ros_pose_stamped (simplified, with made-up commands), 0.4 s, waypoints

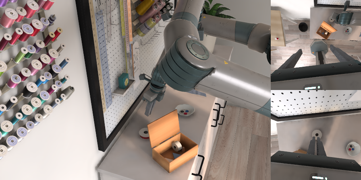R 637 -199 173, 26 -12 -96, -44 -90 0, 8. L 441 39 561, 0 0 -100, 0 -100 0, 128. Camera 408 967 1059, 20 -82 -53, -98 -21 -5
right_pose: {position: {x: 0.6368, y: -0.1991, z: 0.1734}, orientation: {x: 0.964, y: -0.223, z: 0.144, w: 0.031}}
right_gripper: {position: 0.0078}
left_pose: {position: {x: 0.4409, y: 0.0392, z: 0.5606}, orientation: {x: 1.000, y: 0.001, z: -0.001, w: 0.000}}
left_gripper: {position: 0.1280}

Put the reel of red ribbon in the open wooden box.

right_pose: {position: {x: 0.6357, y: -0.2009, z: 0.1672}, orientation: {x: 0.962, y: -0.232, z: 0.142, w: 0.032}}
right_gripper: {position: 0.0400}
left_pose: {position: {x: 0.4410, y: 0.0396, z: 0.5602}, orientation: {x: 1.000, y: 0.001, z: 0.000, w: 0.000}}
